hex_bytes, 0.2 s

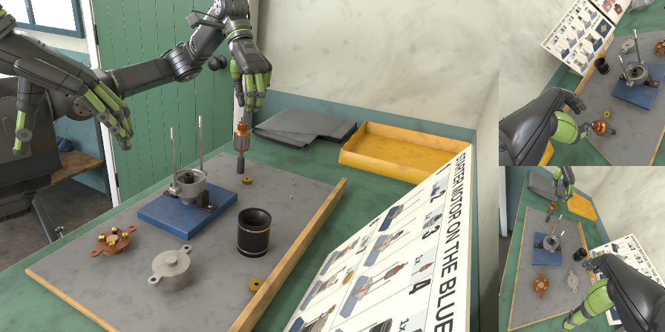R -217 185 410, 0 100 0, 91 0 41, 96, tips 15 -12 123, 21 106 124, 4 106 125, -13 107 122, -28 104 102. L 0 232 772, 1 100 1, -50 -1 86, 26, tips 16 -37 123, 23 -78 125, 6 -78 126, -10 -40 66, -21 -39 60. Base. Camera 427, 2 46 89, 100 -5 0

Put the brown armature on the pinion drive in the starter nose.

800800800800800800000800800800800800800800800800800800800800800800800800800800800800A02800800800800800800800800800800800800800800800800800800
